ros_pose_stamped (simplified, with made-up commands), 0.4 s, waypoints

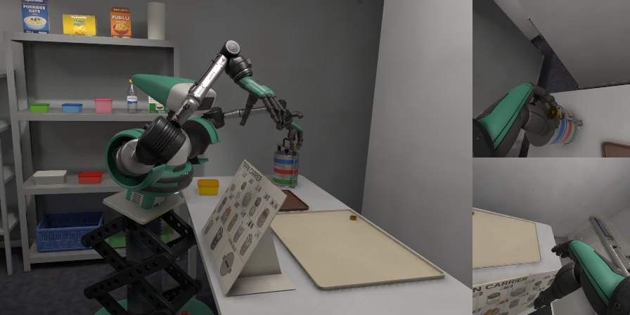R 494 -137 1170, 0 0 -100, 100 0 0, 96, tips 15 -12 123, 21 106 124, 4 106 125, -13 107 122, -28 104 102. L 396 659 964, 0 0 -100, -40 -92 0, 22, tips 15 -30 124, 24 -66 126, 7 -68 125, -10 -40 65, -21 -39 59. Base. Camera 867 -1206 1312, -38 90 -21, 92 39 3
right_pose: {position: {x: 0.4941, y: -0.1366, z: 1.1699}, orientation: {x: 0.708, y: 0.707, z: 0.001, w: 0.001}}
right_gripper: {position: 0.0960}
right_thumb: {thumb_x: 0.0150, thumb_y: -0.0120, thumb_z: 0.1231}
right_index: {index_x: 0.0211, index_y: 0.1056, index_z: 0.1242}
right_middle: {middle_x: 0.0040, middle_y: 0.1063, middle_z: 0.1253}
right_ring: {ring_x: -0.0125, ring_y: 0.1067, ring_z: 0.1216}
right_little: {little_x: -0.0281, little_y: 0.1044, little_z: 0.1022}
left_pose: {position: {x: 0.3962, y: 0.6592, z: 0.9637}, orientation: {x: 0.979, y: -0.204, z: 0.002, w: 0.001}}
left_gripper: {position: 0.0221}
left_thumb: {thumb_x: 0.0149, thumb_y: -0.0301, thumb_z: 0.1244}
left_index: {index_x: 0.0243, index_y: -0.0660, index_z: 0.1263}
left_middle: {middle_x: 0.0069, middle_y: -0.0683, middle_z: 0.1254}
left_ring: {ring_x: -0.0101, ring_y: -0.0398, ring_z: 0.0651}
left_little: {little_x: -0.0212, little_y: -0.0390, little_z: 0.0590}
base: {forward: 0.0000, left: 0.0000, turn_left: 0.000}

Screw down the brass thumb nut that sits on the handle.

right_pose: {position: {x: 0.4944, y: -0.1363, z: 1.1699}, orientation: {x: 0.708, y: 0.707, z: 0.001, w: 0.001}}
left_pose: {position: {x: 0.3957, y: 0.6605, z: 0.9616}, orientation: {x: 0.912, y: -0.411, z: 0.001, w: 0.000}}
left_gripper: {position: 0.0047}
left_thumb: {thumb_x: 0.0170, thumb_y: -0.0428, thumb_z: 0.1205}
left_index: {index_x: 0.0229, index_y: -0.0591, index_z: 0.1234}
left_middle: {middle_x: 0.0057, middle_y: -0.0620, middle_z: 0.1232}
left_ring: {ring_x: -0.0103, ring_y: -0.0399, ring_z: 0.0627}
left_little: {little_x: -0.0203, little_y: -0.0391, little_z: 0.0565}
base: {forward: -0.0001, left: 0.0000, turn_left: 0.000}
